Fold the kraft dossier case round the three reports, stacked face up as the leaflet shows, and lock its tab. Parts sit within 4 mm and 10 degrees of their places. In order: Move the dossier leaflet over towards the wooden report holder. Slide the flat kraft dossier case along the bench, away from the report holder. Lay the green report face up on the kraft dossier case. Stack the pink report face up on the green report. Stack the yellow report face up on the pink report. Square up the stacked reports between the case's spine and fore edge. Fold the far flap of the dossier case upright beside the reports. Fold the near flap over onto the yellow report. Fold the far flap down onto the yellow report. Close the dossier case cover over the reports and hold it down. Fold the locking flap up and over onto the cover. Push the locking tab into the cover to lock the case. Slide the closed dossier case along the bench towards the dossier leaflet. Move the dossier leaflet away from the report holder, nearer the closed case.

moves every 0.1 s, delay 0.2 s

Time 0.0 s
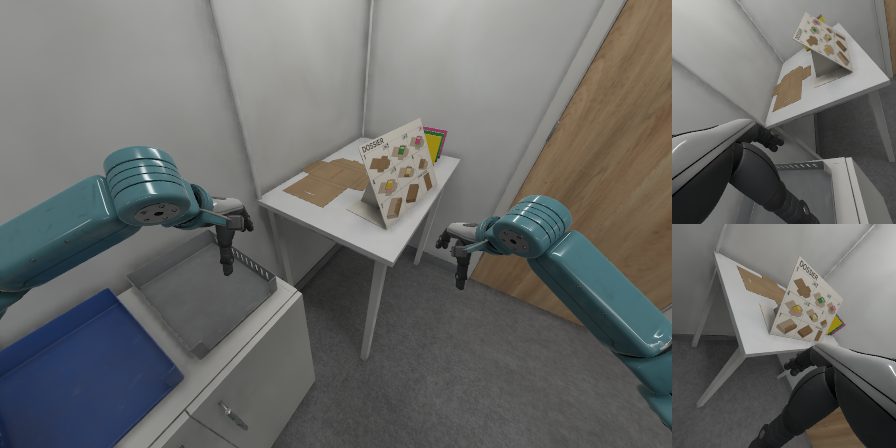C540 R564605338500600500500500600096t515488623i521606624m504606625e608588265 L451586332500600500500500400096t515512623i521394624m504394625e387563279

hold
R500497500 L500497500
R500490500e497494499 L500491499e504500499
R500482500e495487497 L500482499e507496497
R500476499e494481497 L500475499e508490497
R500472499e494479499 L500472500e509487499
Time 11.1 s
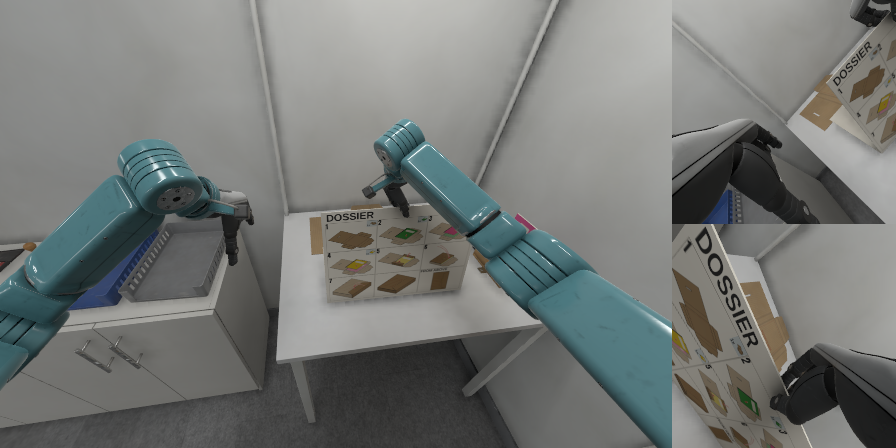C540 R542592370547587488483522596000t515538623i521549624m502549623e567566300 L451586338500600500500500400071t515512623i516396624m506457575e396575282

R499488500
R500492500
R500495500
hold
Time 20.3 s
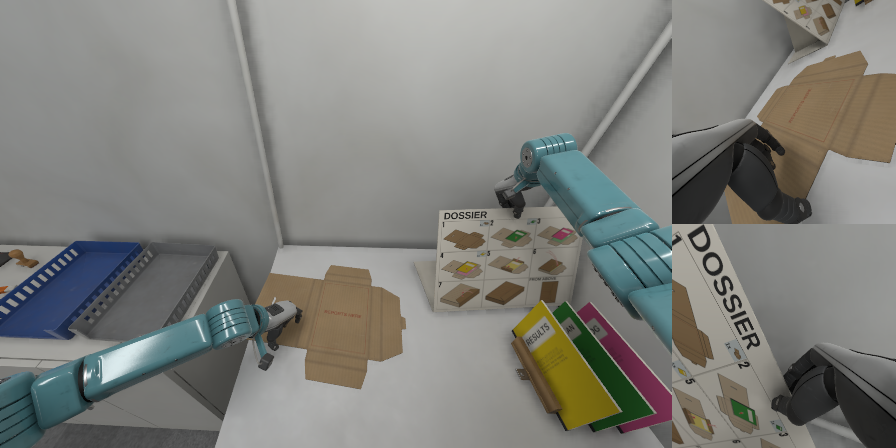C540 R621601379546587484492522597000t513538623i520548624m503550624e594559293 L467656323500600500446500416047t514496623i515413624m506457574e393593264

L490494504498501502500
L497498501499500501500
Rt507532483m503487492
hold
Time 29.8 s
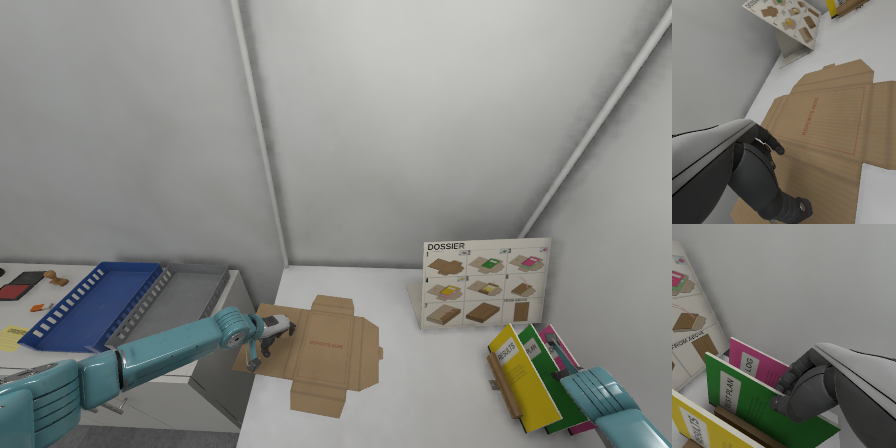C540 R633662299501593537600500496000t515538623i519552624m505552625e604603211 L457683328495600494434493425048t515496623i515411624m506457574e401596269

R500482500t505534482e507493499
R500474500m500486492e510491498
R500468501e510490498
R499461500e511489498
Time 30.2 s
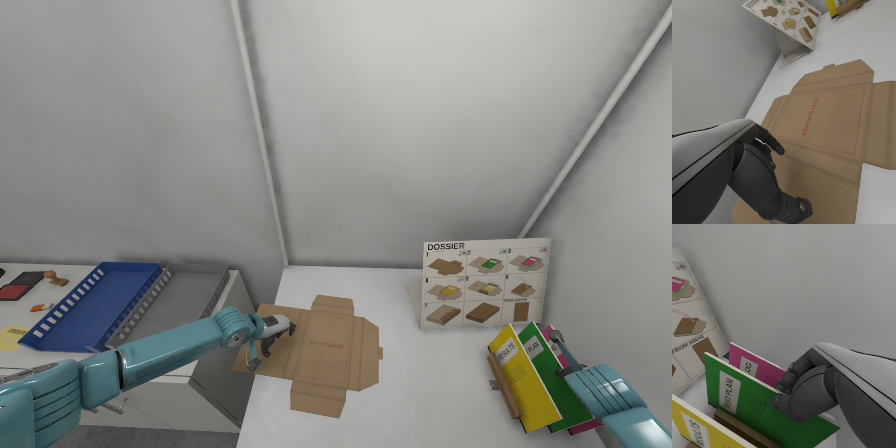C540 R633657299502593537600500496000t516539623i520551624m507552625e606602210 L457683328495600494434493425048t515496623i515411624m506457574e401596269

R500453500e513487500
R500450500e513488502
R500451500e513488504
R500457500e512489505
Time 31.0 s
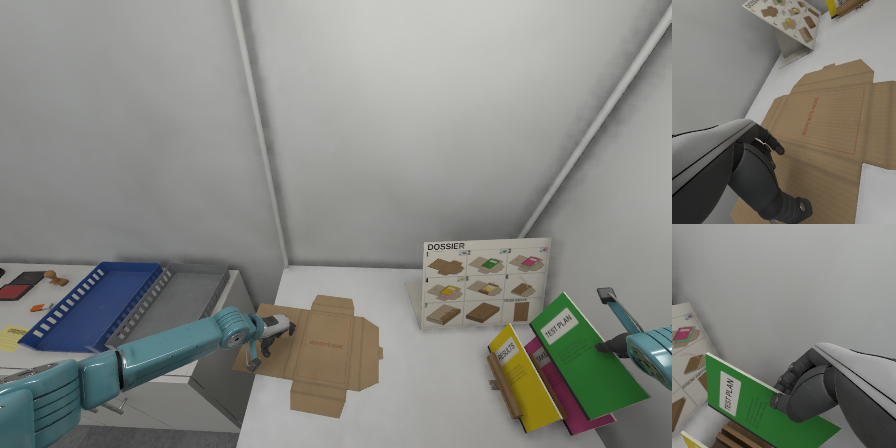C540 R632624299501593537600500496000t516539623i520552624m506552625e615592210 L457683328495600494434493425048t515496623i515411624m506457574e401596269

R500496500
hold
hold
hold
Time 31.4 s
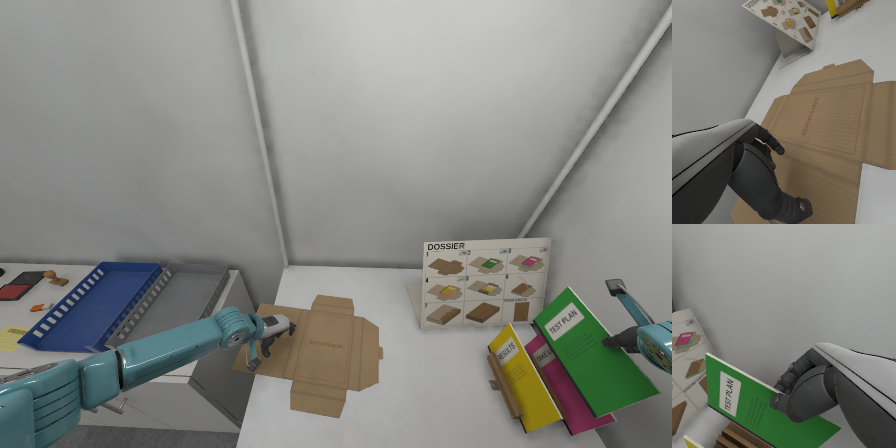C540 R632619300501593537600500496000t516539623i520552624m506552625e616591212 L457683328495600494434493425048t515496623i515411624m506457574e400596269

R479500504503501504500
R457501508505501508500
R447503511506500510500i499479489m499485492e487518513
R447507511506500511500e485518512
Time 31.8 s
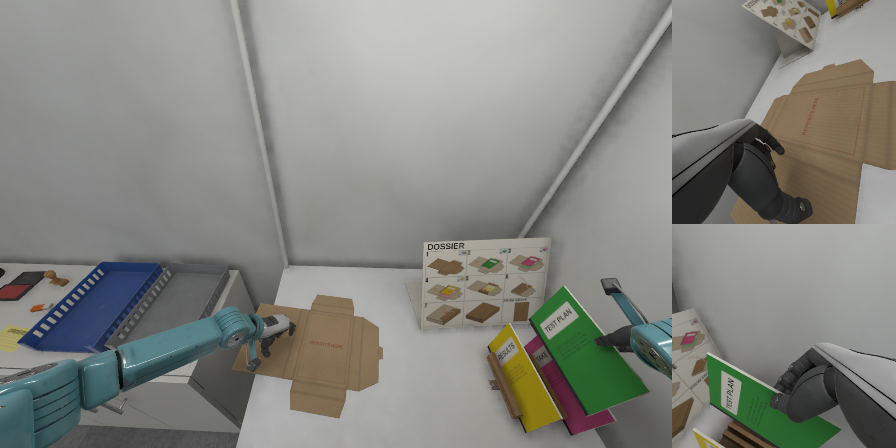C540 R627619301498592540600504495000t516539623i520552624m506552625e615592212 L457683328495600494434493425048t515496623i515411624m506457574e400596269

R449513510506501511500e481520511
R450517510505500511500e477521509
R450519510505500511500e475521508
R450519510505500511500e474520507
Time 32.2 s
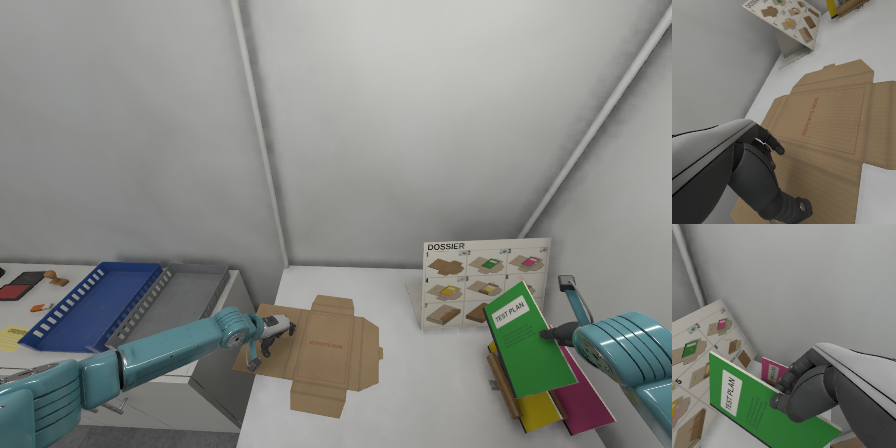C540 R607622305487587547598517496000t516539623i520552624m505551625e609601218 L457683328495600494434493425048t515496623i515411624m506457574e401596269

R450520510504500511500e473519508
R451520511503500511500
R451520511501500511500
R451519510500500510500
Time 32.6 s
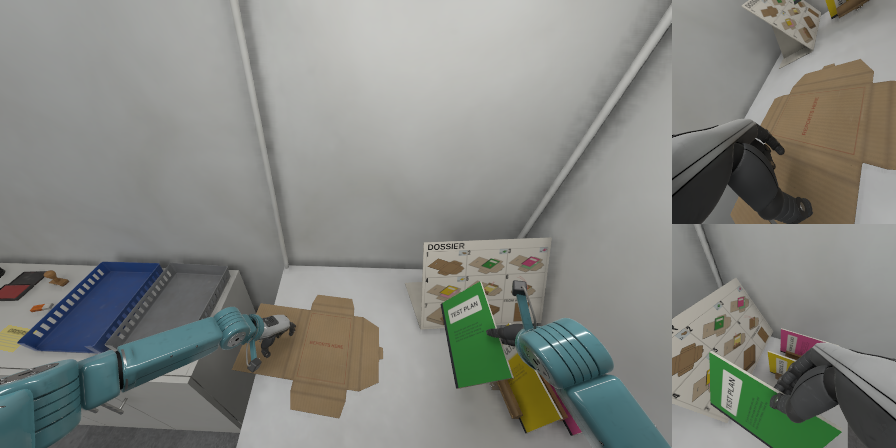C540 R583631310473581553594534497000t516539623i520552624m505551625e598609221 L457683328495600494434493425048t515496623i515411624m506457574e401596269

R450520510499500510500e470512511
R450520511499500511500e471510511
R451519511499500511500e470509511
R451520510499500511500e470508510
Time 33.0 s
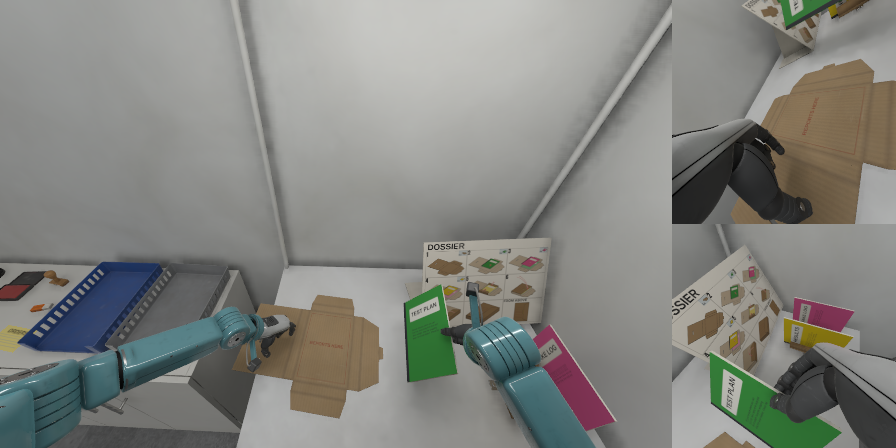C540 R561640315461576552588547497000t516539623i520552624m505551625e585616226 L457683328495600494434493425048t515496623i515411624m506457574e401597269

R450520510499499511500e477505513
R450519511499499511500e490501519
R451519511498500511500e492500521
R452520511498500511500e482501516
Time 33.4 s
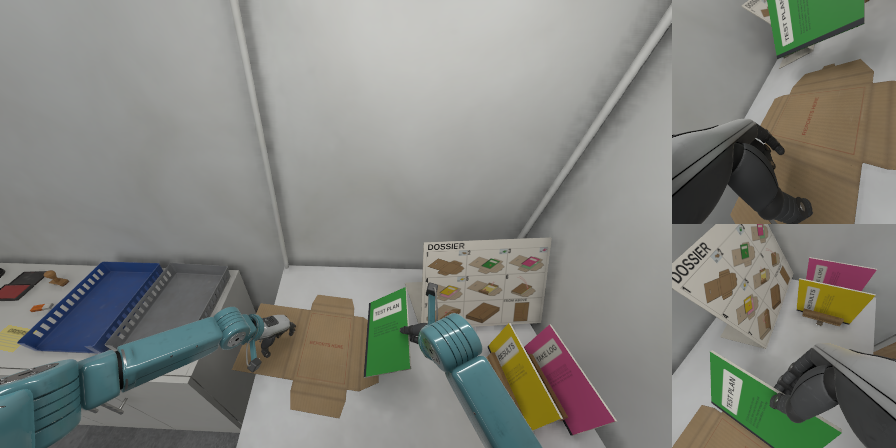C540 R542647318451571551581559496000t516539623i520552624m505551625e573619231 L457683328495600494434493425048t515496623i515411624m506457574e401596269

R451520510498500511500e473502511
R450520510499500511500t503534482i499479489m500485491e471501510
R451520510499500511500e471499511
R454520510499500510500e473498511
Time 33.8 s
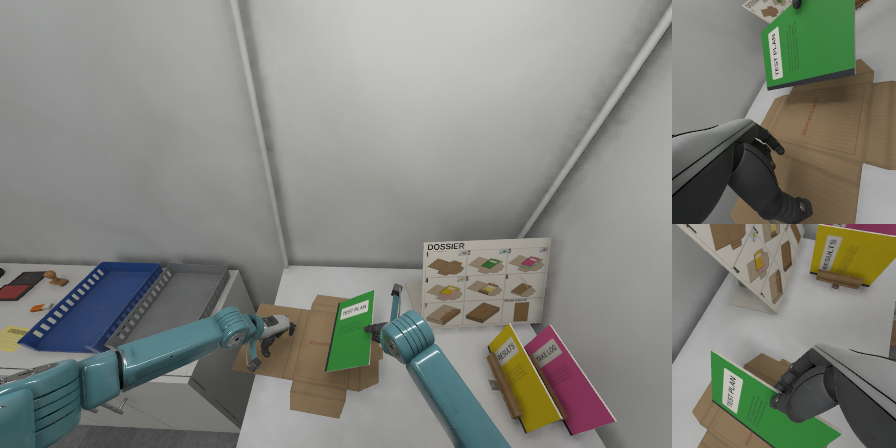C540 R518656324439563549569572494000t516539623i520552624m505551625e565619238 L457683328495600494434493425048t515496623i515411624m506457574e401596269

R466521507499500507500m501487491e481498509
R480521504499500505500e493498508
R491515502e502499507
R496509501e505499506
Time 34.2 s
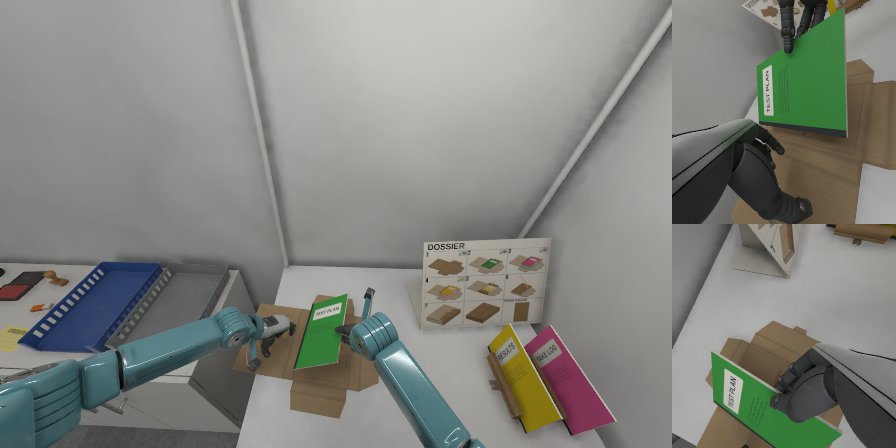C540 R501665327432556548560579493000t515539623i521552625m504551624e555619243 L457683328495600494434493425048t515496623i515411624m506457574e401596269

R499505500500500501500
R499502500
hold
hold
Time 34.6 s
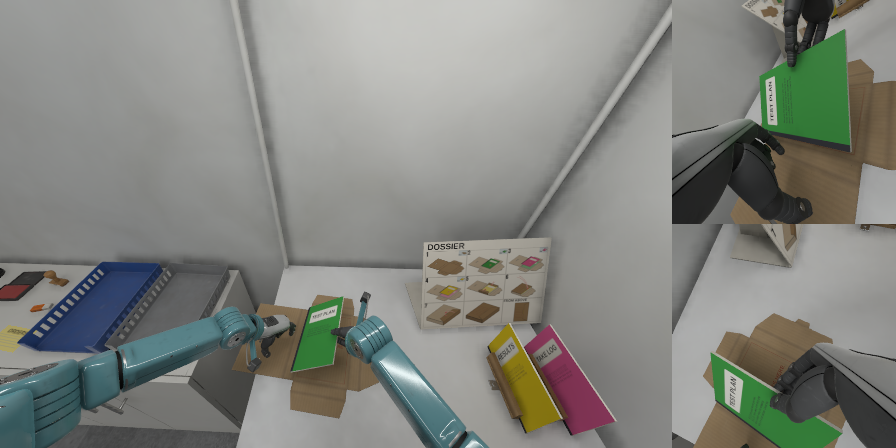C540 R499668328431554548558581492000t515539623i521552624m505551624e555618245 L457683328495600494434493425048t515496623i515411624m506457574e401596269

hold
R501507499502500500500 L503502500
R501514498504499500500 L507504500
R502518498505499499500 L509505500
R502517498506499499500 L508505500501501500500
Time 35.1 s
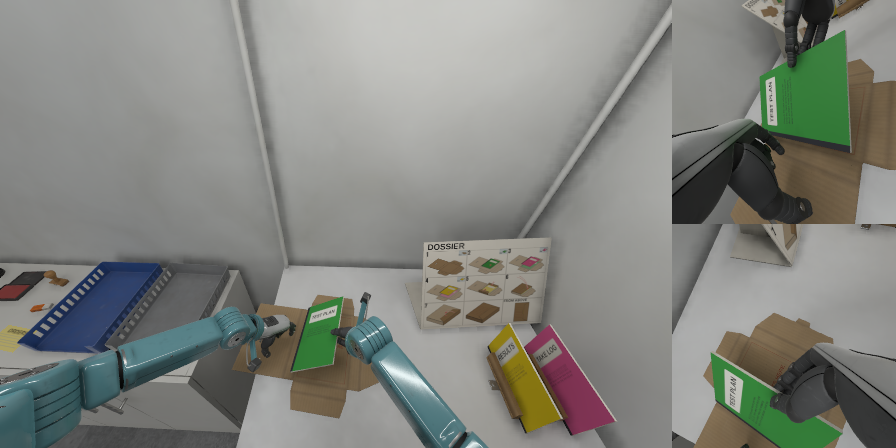C540 R499669327431554548558581493000t515539623i521552624m505551624e555618245 L458683328495600494434493425048t515496623i515411624m506457574e401597269

R502515498504499500500 L508505500
R502513498 L508506500
R506513499497502499500 L509505500
R510517499492505497500i498480490m500486492 L508505500500501500500
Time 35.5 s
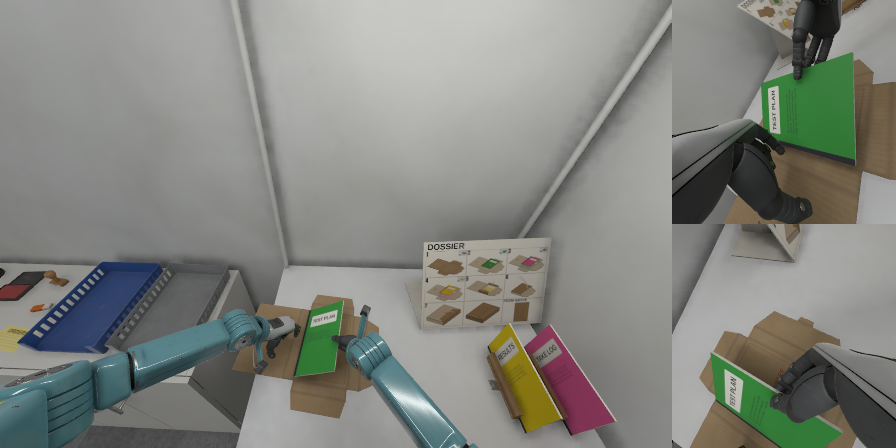C540 R500676327431551551559580499000t515539623i521552624m505551624e556619242 L461685328495600495433493426048t515496623i515411624m506457574e404598269

R511519499489506497500 L508505500
R509521499488505497500e495496517 L508505500
R507521499489504497500t503532482i497480489m500484490e498494521 L508505500
R506519500490503497500e499493523 L508506500500501500500
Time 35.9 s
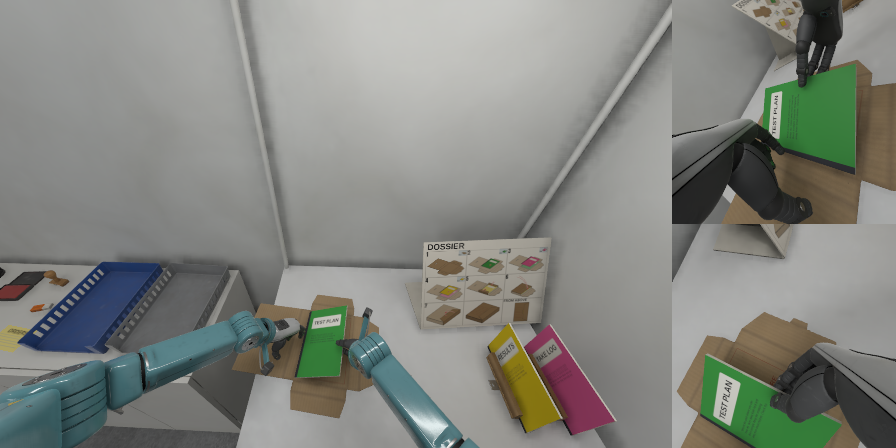C540 R503683326435557549561578489000t516539623i522553625m505552625e554618245 L465688329495600495432493427048t515496623i515411624m506457574e407600270

R504515500492502497500e499494520 L505509500
R503511500494501498500t502530484i497477488e499495515 L501512500
R502506500 L500511500
R501502500498500499500t502528485 L500508500
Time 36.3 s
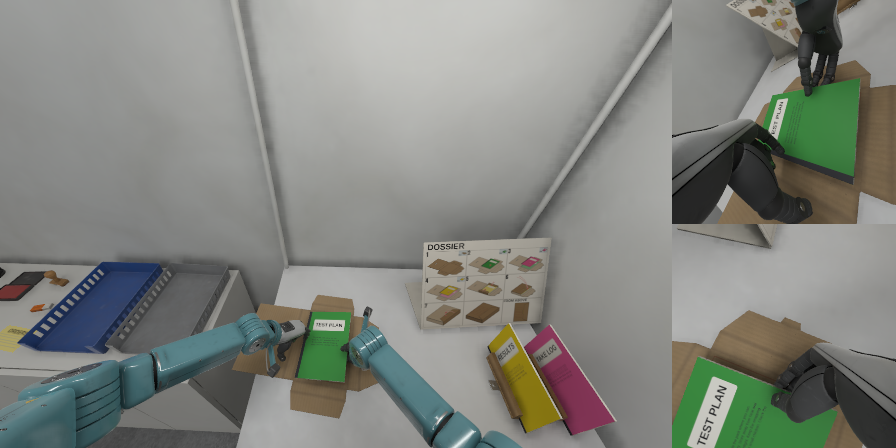C540 R506691326439566544563574476000t516541622i522555626m504553626e553616253 L467691328495600495432493427048t515496623i515411624m506457574e411601271

R501501499i497475487 L500504500
Li500499500
hold
Li500498500
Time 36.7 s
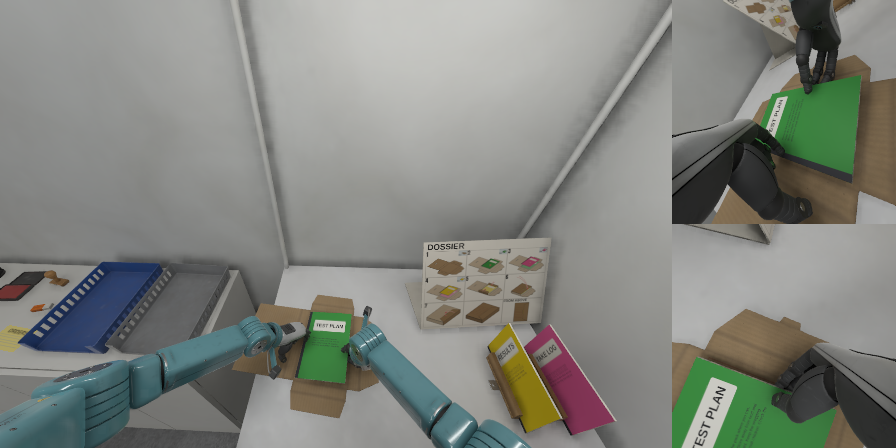C540 R506693326439567542563573474000t515541622i522555626m504553626e553615255 L468694329496600496432494427047t515496623i515412624m506457574e413602271

Ri496476488
R501500500t501515494i498488495m501490495
R501499500t499500500i500499500m500499500 Li500497501
Rt500499500i500501500m500501500
R501498500t500499499i500501499m500501499 Li500497500
Rt500499499i500501499m500502499
R502498500t500498499i500502499m500502499 Li500496500
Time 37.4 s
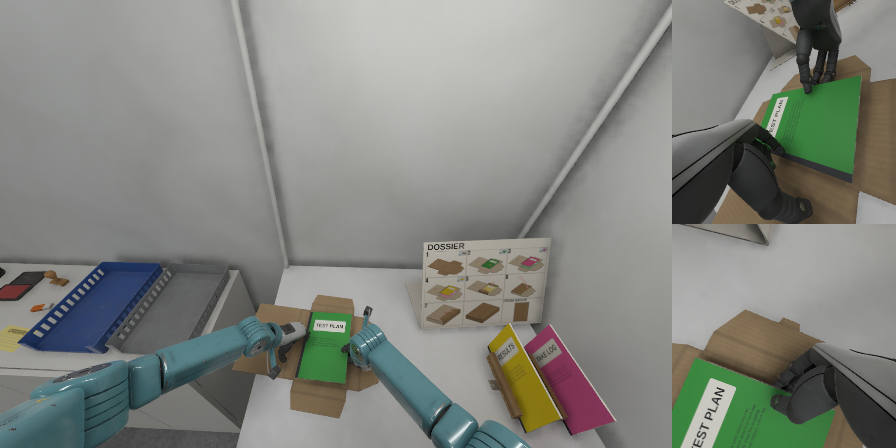C540 R506693326440568542563573473002t515539623i523557626m504555627e553615255 L468694329496600496432494427047t515496623i515412625m506457574e413602271

R504498500t500490501i500508500m500511499 L500503499
R506498500t500488502i500511500m500514499
R509497500t500492502i498510499m500512498 Li500496499
R515498498t500496501i499503500m500509499
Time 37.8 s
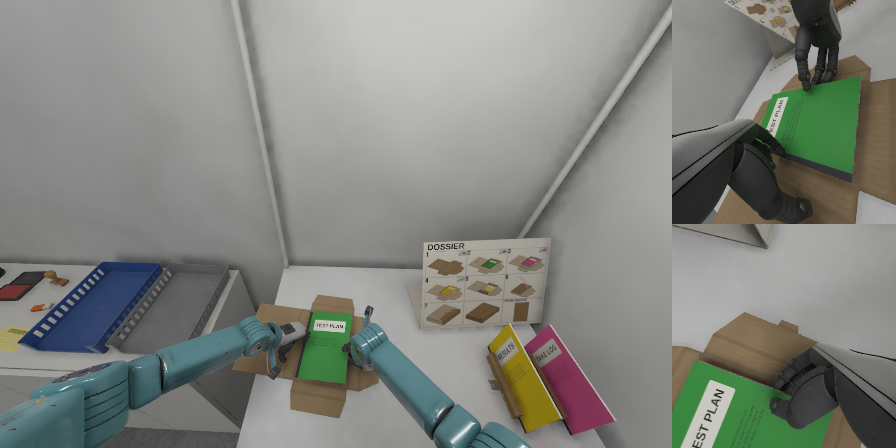C540 R507692326440568542564572473010t515535622i523561625m504560626e554615255 L468694329496600496432494427047t515496623i515412625m506457574e413602271

R521492497t500499501i499499500m500507500
R527483496m500505501
R531476495500499498500m500499501 L500498499
R537474494500499496500m500495501e533501488 L500494500i500499500
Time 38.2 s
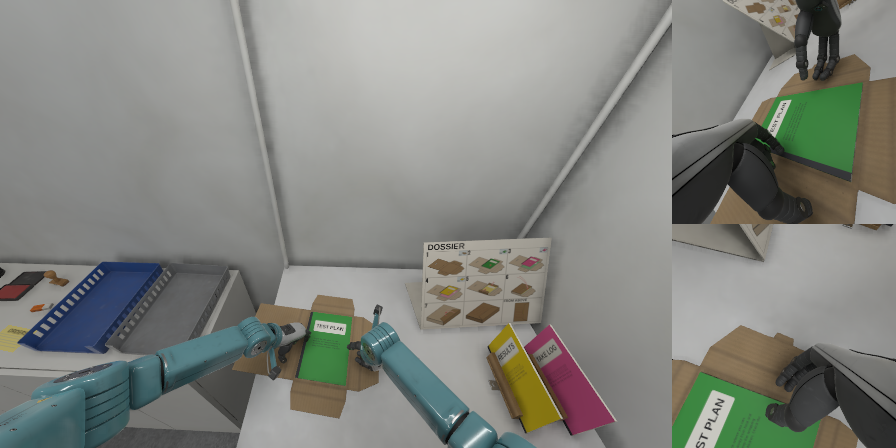C540 R514689325440568542564572473029t515527624i521568625m504572624e559616252 L468694329496600496432494427048t515496623i515410624m506457574e413602271

R542475493501498494500e536498489 L497486500i500501501
R546477491501497492500e535496488 L491479499i500502501
R547477491500497491500e534494489 L479477497i500502500
R547478491500498491500m500499500e533493490 L464481495
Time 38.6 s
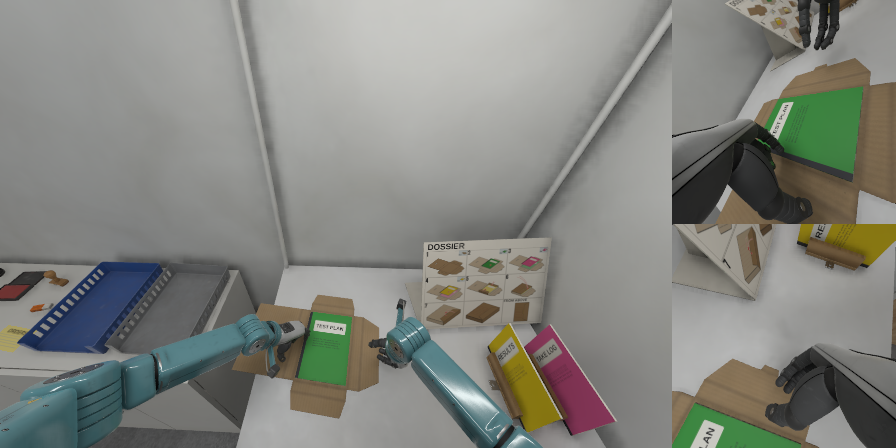C540 R531679322444572541569568475026t515527624i521568625m504568625e572617246 L467690328495600495432493427049t515496623i515409624m506457574e411602270

R547478492500498491500e533491490 L464487495
R547478491500497491500e533488490 L480494497
R547478491501497491500e533486490
R548478491501497491500e533484490
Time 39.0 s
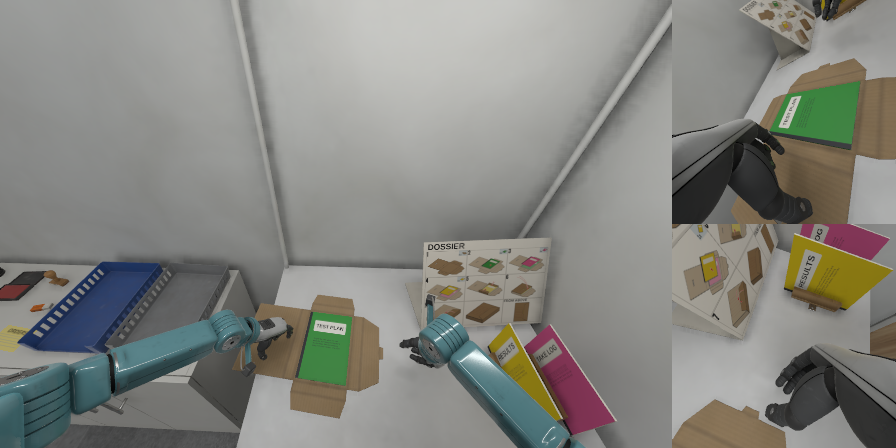C540 R549670318452578540577559478026t515527624i521568625m504567625e587614242 L455683327495600495432493427048t515496623i515411624m506457574e399596267

R548478491500497490500e532483490
R547478491500497490500e531481490
R547478492500498491500e531478489
R547478491500498491500e530475489
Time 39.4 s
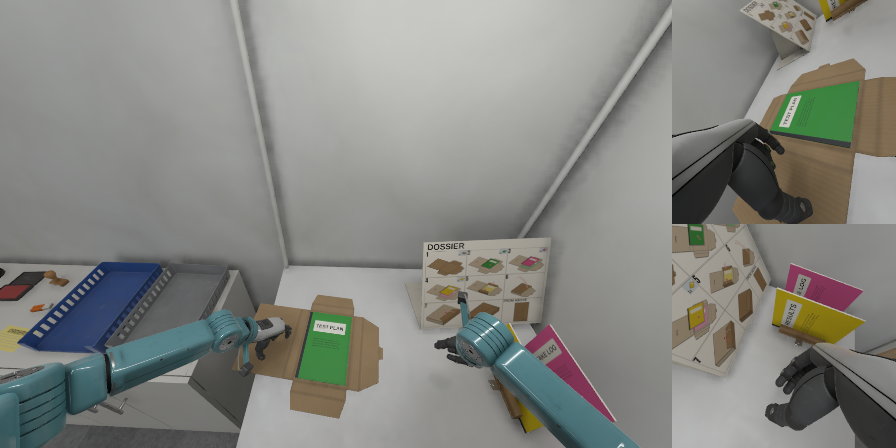C540 R572660314462584538587547482026t515527624i521568625m504567625e600607237 L454683326495600495432493427048t516496623i515411624m506457574e398595267

R548480491500497491500e530473488
R548483491500497490500e529471487
R550487490501497490500
R551491490501497490500
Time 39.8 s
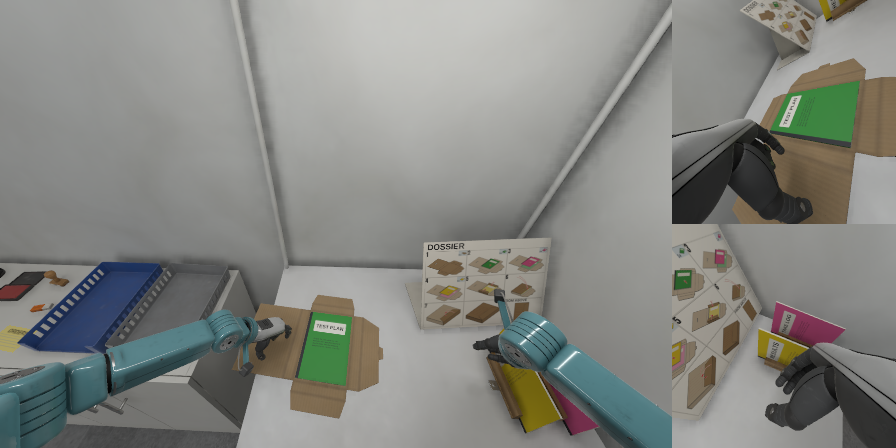C540 R589652311471588537592537485026t515527624i521568625m504567625e613597232 L454683326495600495432493427048t516496623i515411624m506457574e398595267

R551496490500497490500
R551498490500498490500
R552499490500498490500e517469491
R552500490501497490500e515468493
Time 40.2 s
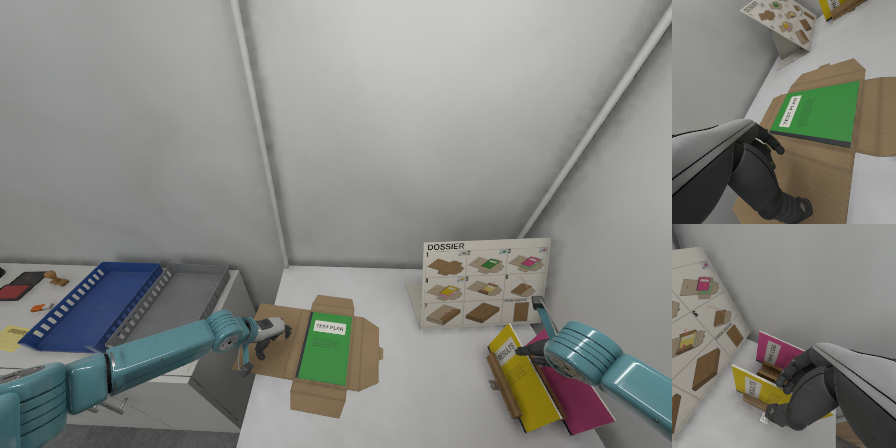C540 R614649306483591537597522490026t515527624i521568625m504567625e624584226 L454683326495600495432493427048t516496623i515411624m506457574e398595267

R551500490501497490500e512471495
R550501490500497490500e509475496
R541505492500498491500e504488498
R526511495500499494500
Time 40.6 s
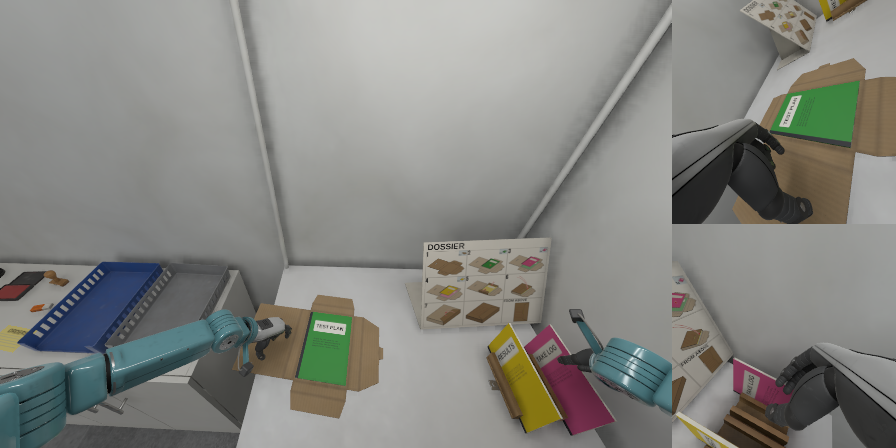C540 R633648302494593537599509494026t515527624i521568625m504567625e630571223 L454683326495600495432493427048t516496623i515411624m506457574e398595267

R513514497
R507510498500500498500
R503505499
hold
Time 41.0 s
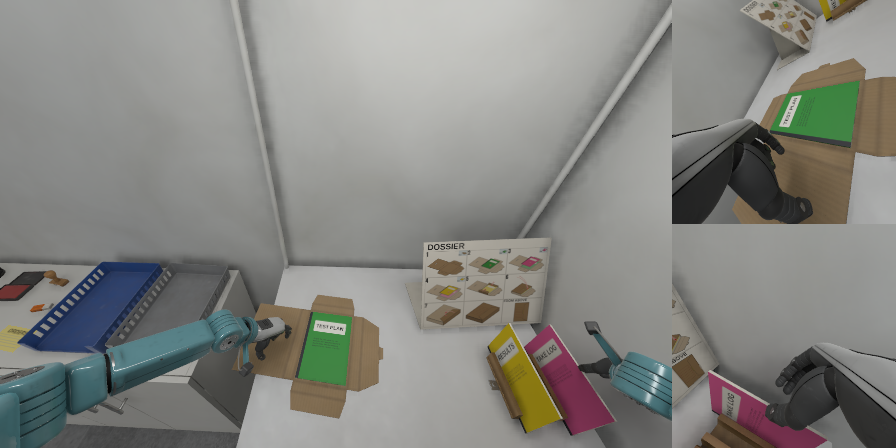C540 R646653300501593537600501496026t515527624i521568625m504567625e630570222 L454683326495600495432493427048t516496623i515411624m506457574e398595267

hold
R500500500
hold
R500501500t500503500i500498500m500498500
R499509498t500505500i500496500m500496500
R498517497t500505500i500496500m500496500
R498520498t500505500i500496500m500495500
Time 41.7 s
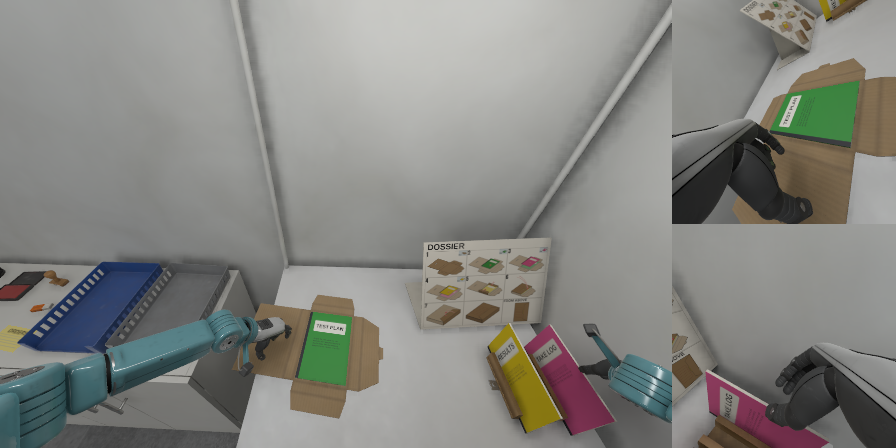C540 R647654300502593537600500496025t515527624i521567625m504567625e630572222 L454683326495600495432493427048t516496623i515411624m506457574e398595267

R499519500t500505500i500495500m500495500
R499512500t500504500m500495500
Rt500505500i500495500m500495500
R500500500t500505500i500495500m500495500
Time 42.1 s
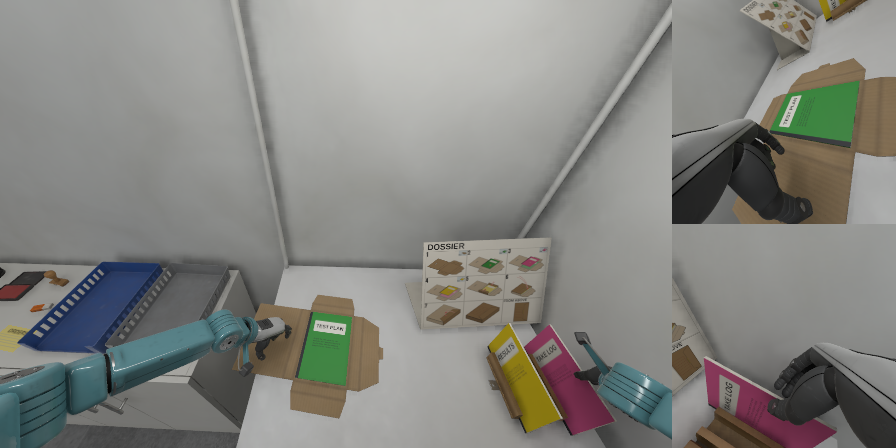C540 R646661299502593537600500496013t515534625i521562625m504561625e626579221 L454683326495600495432493427048t516496623i515411624m506457574e398595267

Rt500505500i500495500m500495500
Rt500505500i500495500m500495500
Rt500500499i500495500m500501500
Rt501510497i499495498m500497498
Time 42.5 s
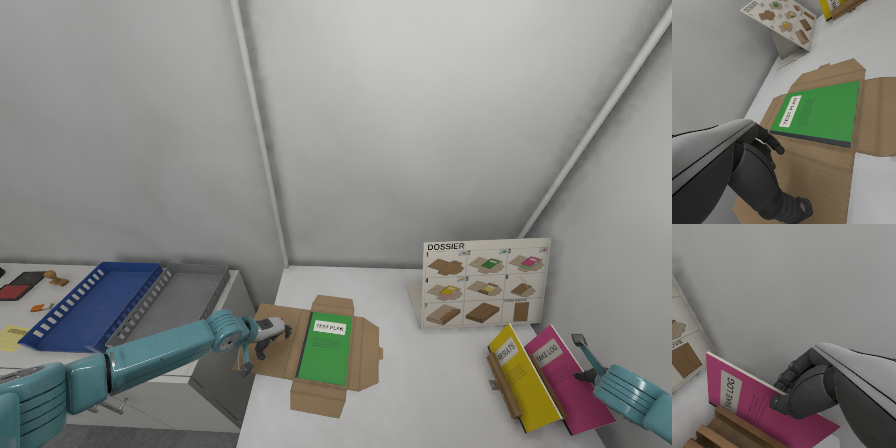C540 R646662299502593537600500496003t515538625i521557625m504556625e626580221 L454683326495600495432493427048t516496623i515411624m506457574e398595267

Rt502525489i499487493m501492495
Rt505537481i498479488m501488494
R500498500t505538478i498476487m501487493
R500491500
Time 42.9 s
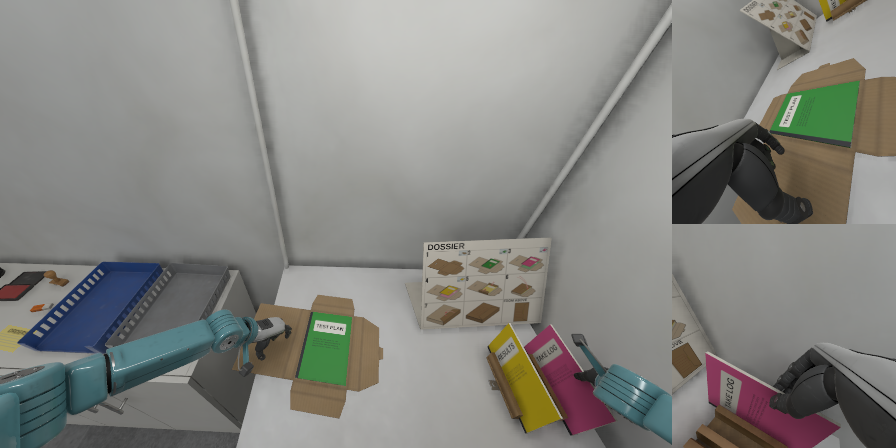C540 R646662299502593537600500496000t515539625i521554626m504555625e626580221 L454683326495600495432493427048t516496623i515411624m506457574e398595267

R501483500t505537479e509482502
R501475500
R500468500
R500462500
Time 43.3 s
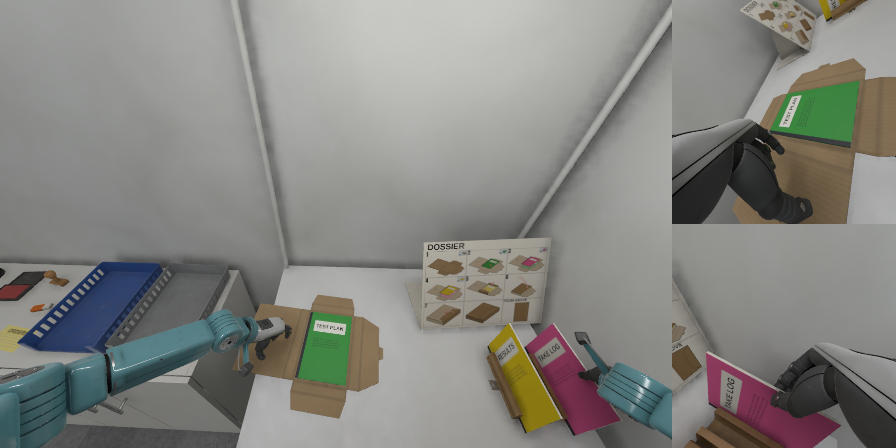C540 R646659299502593537600500496000t515541624i521554625m505554625e628576221 L454683326495600495432493427048t516496623i515411624m506457574e398595267

R498459501e509469497
R497456502e499494481
R499453500e492512469
R502453499e489519472
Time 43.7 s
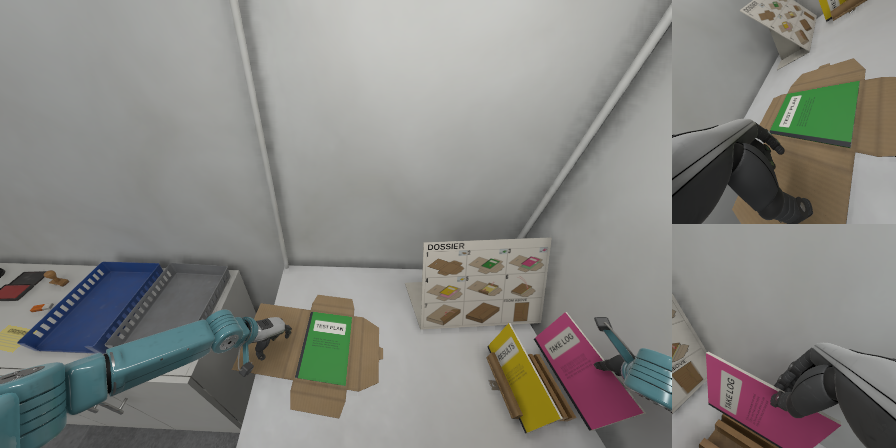C540 R647646299502593537600499496000t515541624i521554625m505554625e633562221 L454683326495600495432493427048t516496623i515411624m506457574e398595267

R502460499e490518482
R501469501
R500479501
R500488501
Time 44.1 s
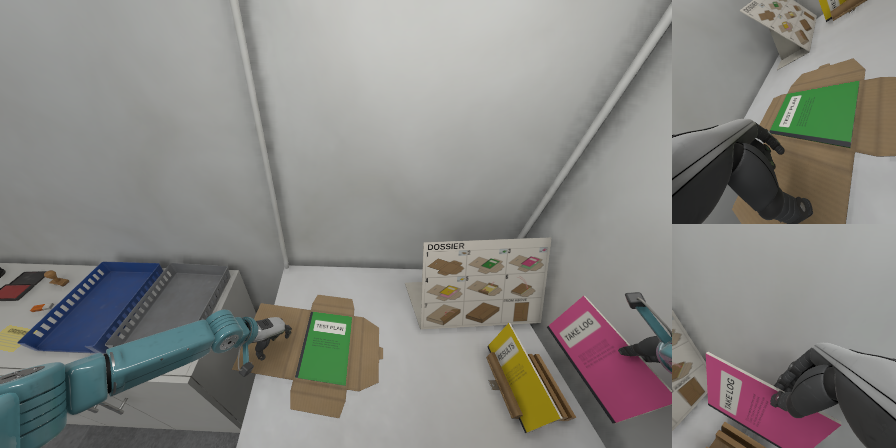C540 R646625299502593537600500496000t515541624i521554625m505554625e629568211 L454683327495600495432493427048t516496623i515411624m506457574e398595267

hold
hold
hold
R478500504502501504500
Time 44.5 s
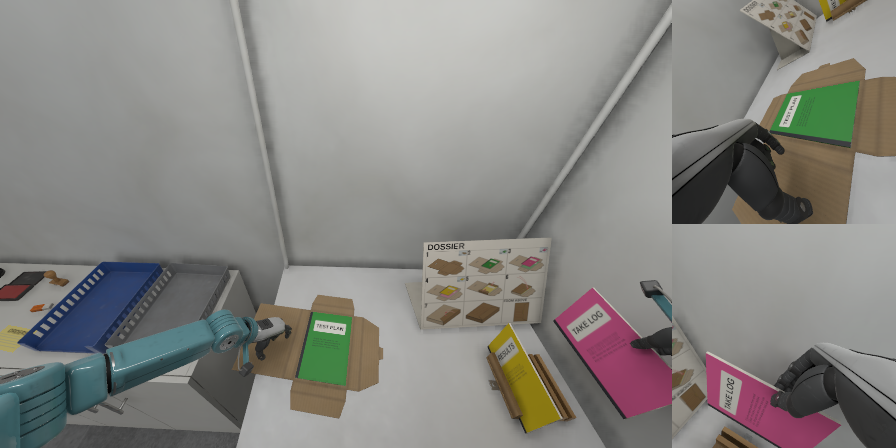C540 R646620299502593537600500496000t515541624i521554625m505554625e629569210 L454683326495600495432493427048t516496623i515411624m506457574e398595267

R456499508504501508500e502501510
R446499510505500510500e504498514
R446500510505500510500
R446504510504501511500
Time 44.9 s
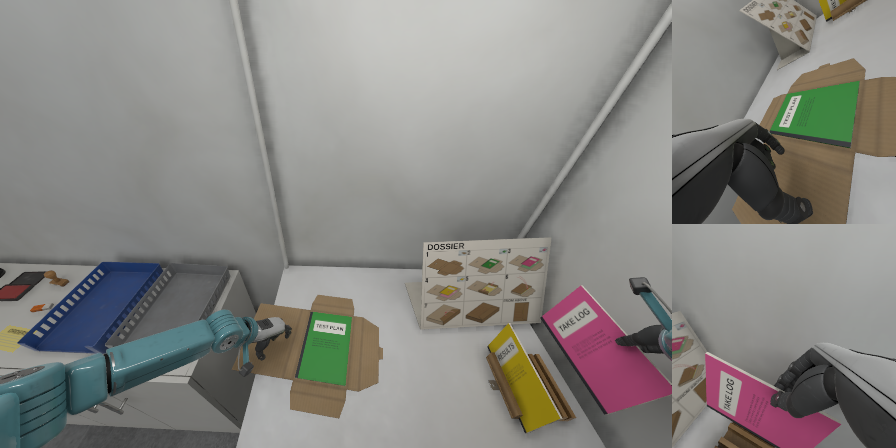C540 R640620300499592539600504495000t515541624i521554625m505554625e629569212 L454683326495600495432493427048t516496623i515411624m506457574e398595267

R447507510504501511500
R448511509504500510500
R449515509505500510500
R449518509505500510500
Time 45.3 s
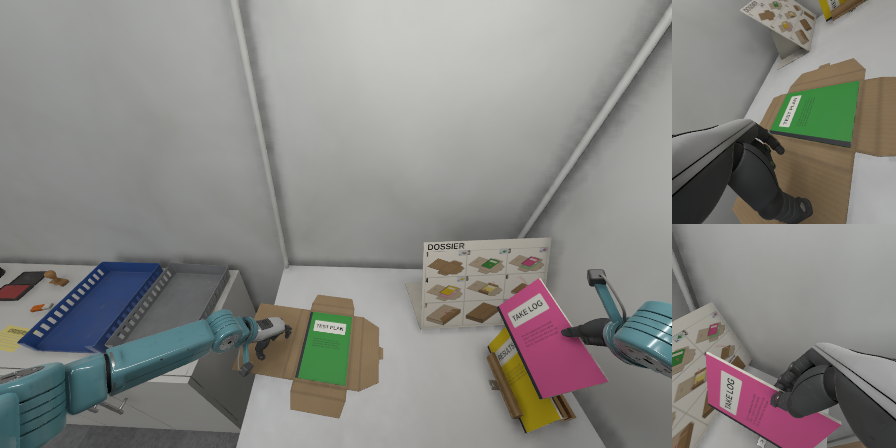C540 R614621305485588546598520495000t515541624i521554625m505554625e631568221 L454683326495600495432493427048t516496623i515411624m506457574e398595267

R448519509504500511500
R448519510504500511500
R449520510503500510500e471541513
R449520510502500510500e470536514
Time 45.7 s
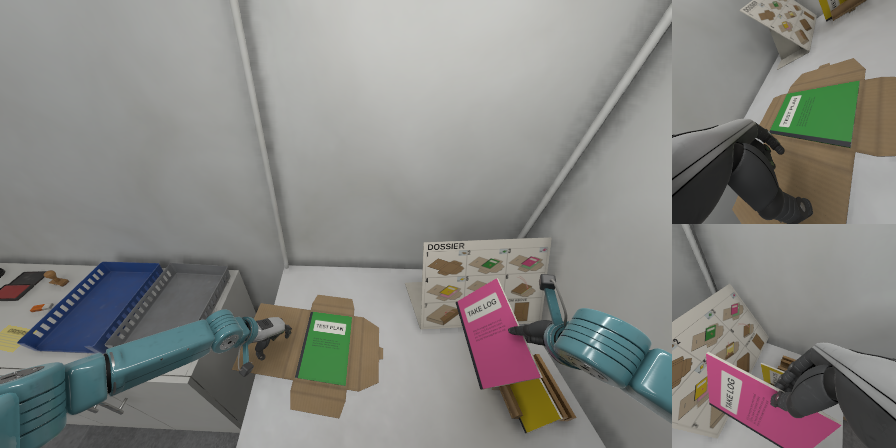C540 R592627309473582551594534496000t515541624i521554625m505554625e625582228 L454683326495600495432493427048t516496623i515411624m506457574e398595267

R449519510500500510500e468533515
R449519510499500510500
R450519510499500510500
R450519510499500510500
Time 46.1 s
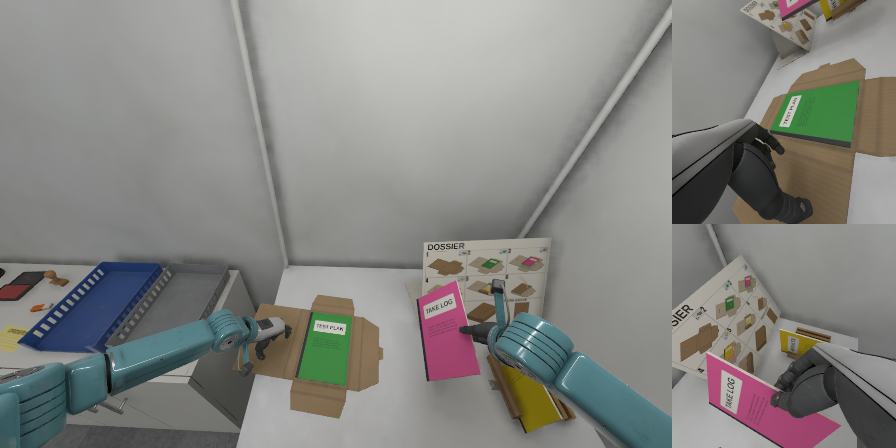C540 R570636314462575553588547497000t515541624i521554625m505554625e612599234 L454683326495600495432493427048t516496623i515411624m506457574e398595267

R449519509498500510500e466520513
R449520509498500510500e467517513
R450519510499500510500e460518507
R450519510499500510500e455518502
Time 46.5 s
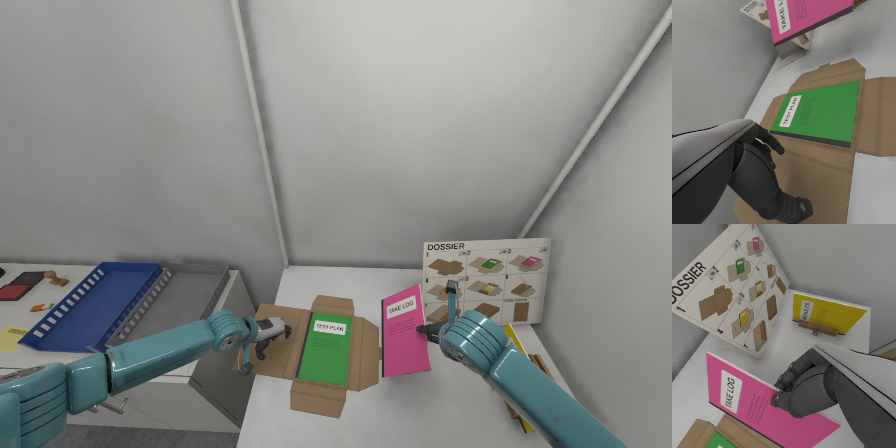C540 R551643317453571552582557496000t515541624i521554625m505554625e596610240 L454683326495600495432493427048t516496623i515411624m506457574e398595267

R449519509498500510500
R449519509498500510500
R450519510499500510500
R451520510499500510500e468502509
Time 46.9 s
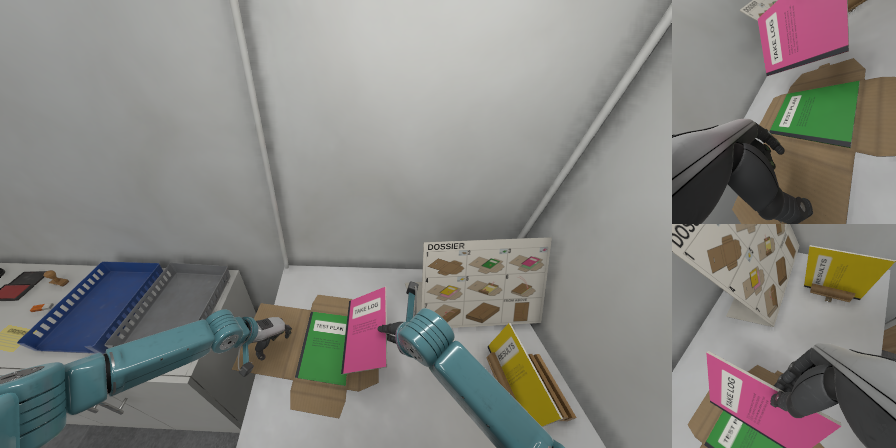C540 R527652322442564550572569494000t515541624i521554625m505554625e578616243 L454683326495600495432493427048t516496623i515411624m506457574e398595267

R453520509499500510500e470500510
R465521506499500507500e477500507
R480521504499501505500e486500504
R491516502
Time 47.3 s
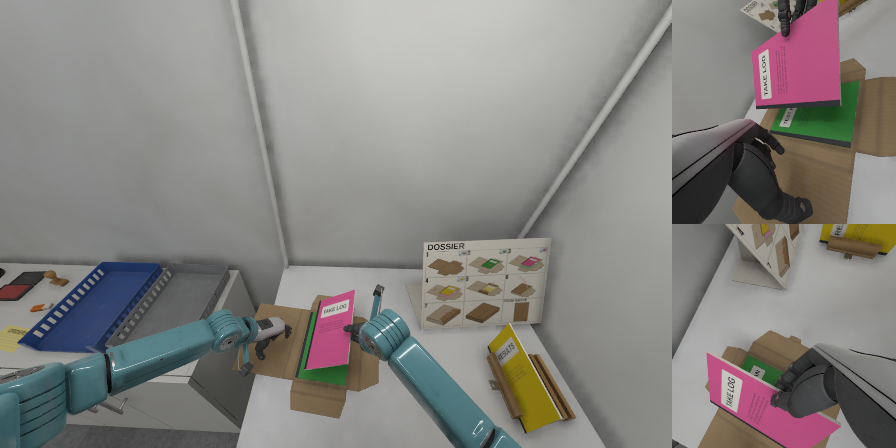C540 R505660326433557548561579492000t515541624i521554625m505554625e564618247 L454683327495600495432493427048t516496623i515411624m506457574e398595267

R496509501t506536479m500486492
R498504500
R498502500
Rt506537479m496484491
